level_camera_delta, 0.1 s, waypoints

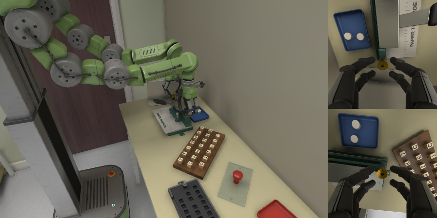R 91 599 850, 0 100 0, 49 0 -87, 35, tips 18 -25 147, 18 25 147, -18 25 147, -18 -25 147. L 30 599 1028, 0 100 0, -97 0 -24, 32, tips 19 24 147, 18 -24 146, -18 -24 147, -18 25 146. Base. Camera 1514, -2 57 82, 100 4 0

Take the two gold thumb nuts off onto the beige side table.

R496499502500601500498t500499500i500499500m500500500r500500500 L500500504500538500501t500500500i500500500m500499500r500500500 B500500500
